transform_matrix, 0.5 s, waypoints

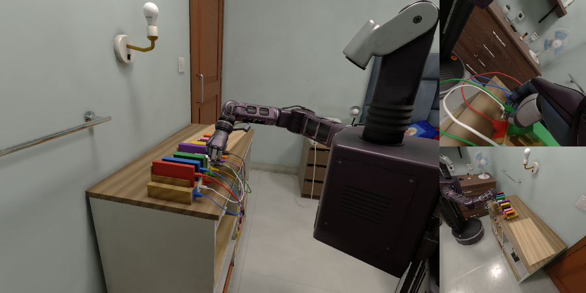R 498 -74 879, 11 12 -99, -39 92 7, 8, tips 12 29 104, 20 49 105, 5 49 105, -9 36 47, -18 35 43. Base. Camera 27 493 1214, 59 -73 -34, -77 -64 3
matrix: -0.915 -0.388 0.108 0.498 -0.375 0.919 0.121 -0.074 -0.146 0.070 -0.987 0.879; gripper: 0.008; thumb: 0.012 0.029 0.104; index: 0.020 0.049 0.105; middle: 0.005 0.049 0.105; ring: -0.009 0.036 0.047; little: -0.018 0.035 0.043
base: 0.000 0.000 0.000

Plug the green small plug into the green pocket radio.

matrix: -0.913 -0.394 0.110 0.512 -0.383 0.917 0.109 -0.068 -0.144 0.057 -0.988 0.878; gripper: 0.000; thumb: 0.014 0.045 0.098; index: 0.018 0.039 0.101; middle: 0.005 0.041 0.102; ring: -0.009 0.035 0.047; little: -0.018 0.036 0.043
